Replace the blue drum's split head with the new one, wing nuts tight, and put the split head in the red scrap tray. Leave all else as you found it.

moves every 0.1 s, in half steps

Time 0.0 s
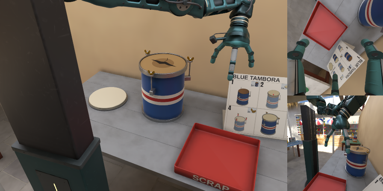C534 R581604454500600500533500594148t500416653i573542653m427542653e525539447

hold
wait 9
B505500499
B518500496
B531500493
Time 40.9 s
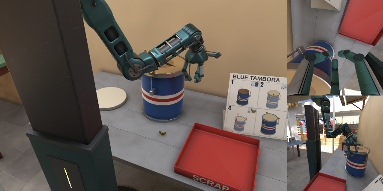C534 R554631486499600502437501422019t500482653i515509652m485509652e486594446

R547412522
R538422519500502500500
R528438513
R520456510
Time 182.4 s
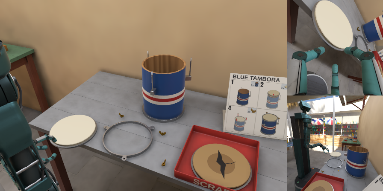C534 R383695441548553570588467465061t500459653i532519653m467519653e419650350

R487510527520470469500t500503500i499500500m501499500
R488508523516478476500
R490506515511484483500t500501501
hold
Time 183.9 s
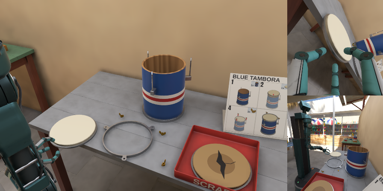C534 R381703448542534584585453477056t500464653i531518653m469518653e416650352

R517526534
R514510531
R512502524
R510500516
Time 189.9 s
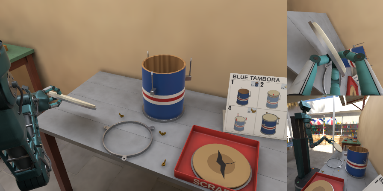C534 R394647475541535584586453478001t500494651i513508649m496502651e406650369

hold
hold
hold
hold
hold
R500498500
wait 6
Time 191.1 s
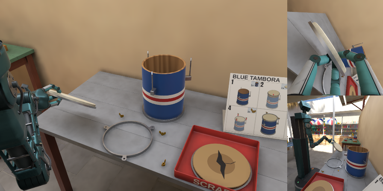C534 R394645475541535584585453478001t500494651i513508649m496502651e405650370

R508484514504504499500
R518464530506510497500
R529444550506516497500
R539430560507520496500
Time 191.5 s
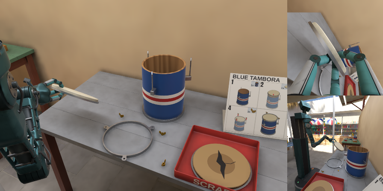C534 R397640480546533583584453472001t500494651i513508649m496502651e403649377

R545420563509522497500
R549418559509522497500
R552418553507522499500
R555416550507520499500
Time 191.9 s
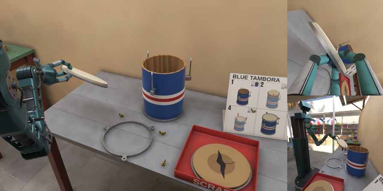C534 R407623493559527576577453457001t500494651i513508649m496502651e400642396

R556416546504520499500
R559416543504520499500
R562416540504520499500
R565418537503518500500
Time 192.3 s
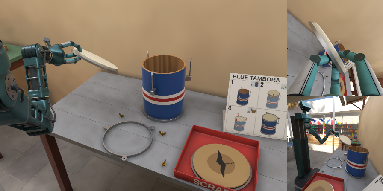C534 R422603503571525566568454443001t500494651i513508649m496502651e400631413

R569420536501516501500
R573424535500514500500
R577430536499512499500
R582436538499512499500
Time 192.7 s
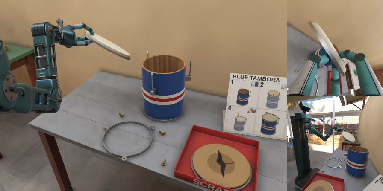C534 R438587511578525557562454436001t500494651i513508649m496502651e406617427

R589444536496510499500
R593452535494506500500
R599462532494504500500
R603474531494504500500
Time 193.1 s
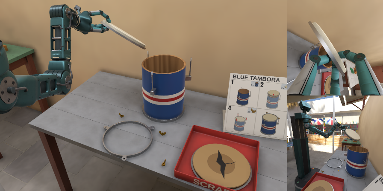C534 R458577519581527551558452434001t500494651i513508649m496502651e417603436

R606486525494504500500
R607494521496504501500
R607504515497504503500
R610510510499504504500
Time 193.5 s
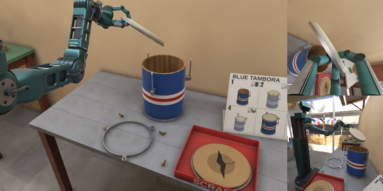C534 R478575523583530547556450434001t500494651i513508649m496502651e430593437

R610514501499506504500
R608516495500506503500
R596518490503506503500
R582516487503506503500
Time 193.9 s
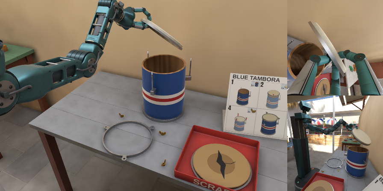C534 R504579523584533543554451431001t500494651i513508649m496502651e443586435

R561512488503506503500
R541508491501504501500
R520504495
hold
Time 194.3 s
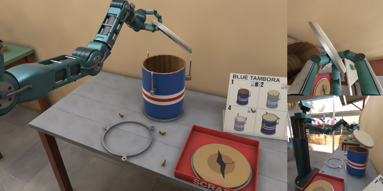C534 R514581521585535540553453429001t500494651i513508649m496502651e448584433

hold
hold
hold
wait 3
R497520500496498499500
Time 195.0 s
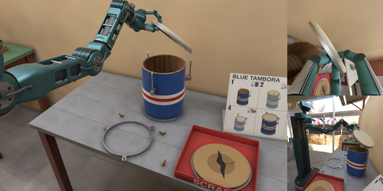C534 R514581521585534540553453429001t500494651i513508649m496502651e448584433

R496542499493498499500
R496564499494498497500
R497572500497498497500
R499562501
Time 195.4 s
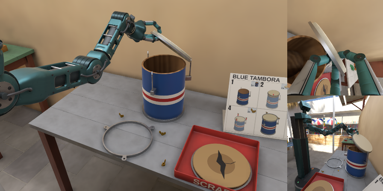C534 R513595521585535540553449432001t500494651i513508649m496502651e446591432

R500542500
R499528499500500500500
R499518499
R499508499
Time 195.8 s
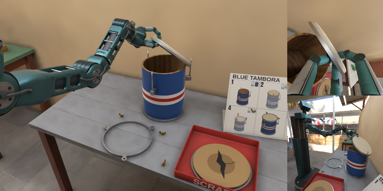C534 R513601521584535540553449432001t500494651i513508649m496502651e446595431

hold
hold
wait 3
R500496500
hold
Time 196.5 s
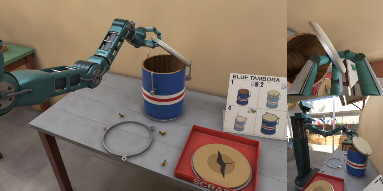C534 R513601521584535540553449432001t500494651i513508649m496502651e446595431

hold
hold
R489506494499500501500t500527481i474485480m534480467
R477514488497500506500t500522486i480488486m529484475
R466528485496502510500t500517490i487492492m522487483
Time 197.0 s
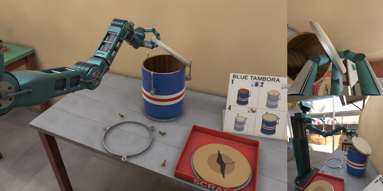C534 R511602520584537540554450433001t500493651i514508649m496502651e445597430

R461542483494504517500t500512494i493496496m516491489
R461550483493504518500t500510495i495497497m513492491
R465552484493504518500t500508496i495497498m511493493
R469556486494504520500t500507496i495497498m509495494
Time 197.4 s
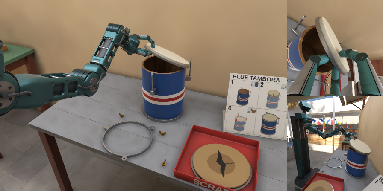C534 R503612516580548536558453434007t500492652i519511650m496503652e442603429

R472556488494504520500t500507497i495497499m508495496
R477552491496504518500t500506497m507496496
R483546491497504514500i493496498m507497496
R483534491498502510500t500505497m507498496
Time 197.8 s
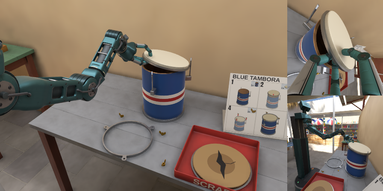C534 R498623514575557533561458433013t500491653i526515652m495503653e440607427

R479520490t501505498m507498497
R485508493i490494498m507496496
hold
Rt500506497
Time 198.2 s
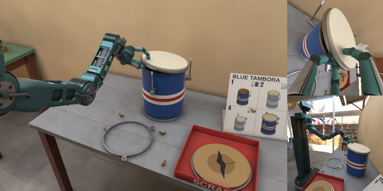C534 R495626513574558533562459433015t500491653i527516653m494503653e439610426

hold
R499500499t500505497i490494497
R492502497t500504498i491495498m506497497
R486506494
R485506493m505497497
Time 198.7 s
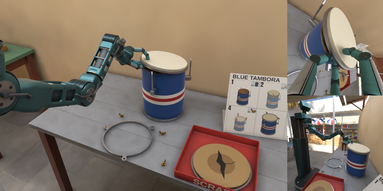C534 R494626512574558533562459433016t500491653i528516653m494503653e438611425

R485506493
R485506493t500503499i490494497m505498497
R483506491m505498497
R483508491m505498497
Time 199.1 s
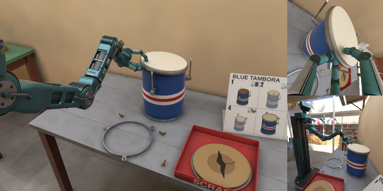C534 R491628511574559533562459433017t500491653i529517654m494504653e436614424

R485512493m505498497
R487516493m505498497
R489518494m505498497
R494520497i495497499
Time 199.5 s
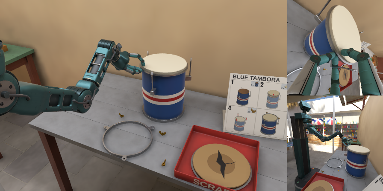C534 R489632510574559533562459433012t500491653i523514652m494503653e435617423

R499522499i497498499
R499520499
R497510500
hold
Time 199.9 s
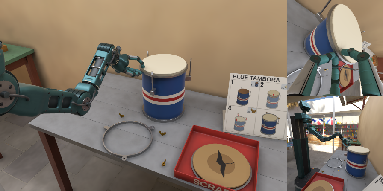C534 R488635510574558533562460433013t500491653i524514653m494503653e434618422

hold
R501502501500500500500
hold
hold
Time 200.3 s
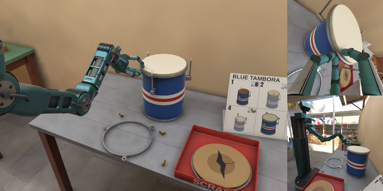C534 R488635510574558533562459433012t500491653i524514652m494503653e434618422

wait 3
R499508499499500501500
R496510496497500503500t500500499i494497500m501500499
R494506494t500493500m493504500
R492502494i488493500m492504500
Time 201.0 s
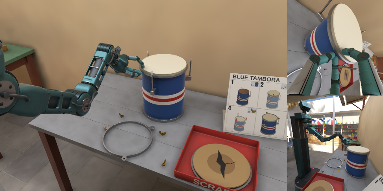C534 R488635509574559533562459433016t500490652i526515654m493504652e434619421

R486494494t500489500i492495498m488507500
R482488493t500496500i488493497m495503500
R476478490t500493500i495497497m493504500
R475466488t500498500m497501500
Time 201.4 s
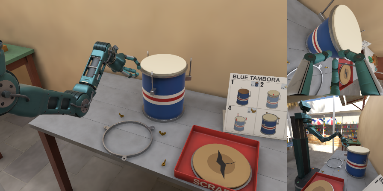C534 R484632508574559533562459433021t500481653i516509652m484509652e432620421

R477462488t500494500i506503500m494503500
R485466493
R492478497
hold
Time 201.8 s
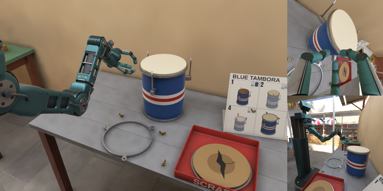C534 R480625506574559533562459433033t500475653i521512652m479512652e431619422

Ri501501500
hold
hold
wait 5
R497516480500504506500t500499500i501501500m499500500
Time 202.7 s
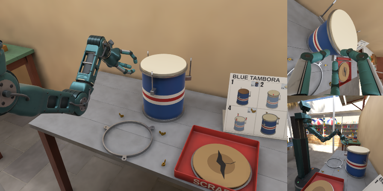C534 R480625506574559533562459433034t500475653i522513652m478513652e431619422

R495534460501510513500
R494554436503518520500
R492568421504524527500
R490578412501530533500
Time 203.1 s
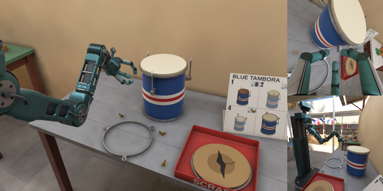C534 R478636493568569525559469425036t500474653i523513652m477513653e430628414

R491578411501532535500
R492578412501534535500
R491578414501536535500
R490580412501538535500
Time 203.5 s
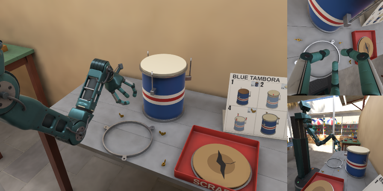C534 R476654474552585511545484412036t500474653i523513652m477513653e430637401

R490578412500538537500
R490578412500538537500
R490578412500536537500
R488578411501536535500
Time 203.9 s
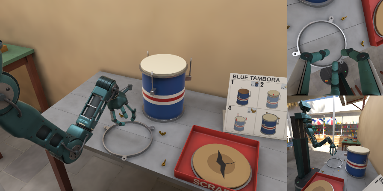C534 R473671455529596500522493403036t500474653i523513652m477513653e428644388

R490576412500534534500
R491568419501530530500
R492560429503524525500
R493546448503518520500
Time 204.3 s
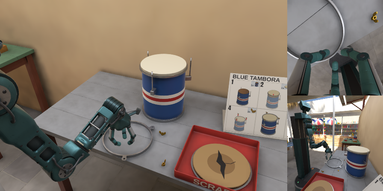C534 R471684439508600497502497400036t500474653i523513652m477513653e424648375

R496532465501512513500
R499516482
hold
R500500500500500500500
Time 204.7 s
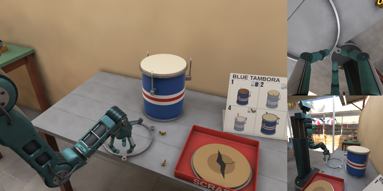C534 R469690432499600498495498400036t500474653i523513652m477513653e423649372

hold
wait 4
R503520500
R504542501500502500500
R504556501
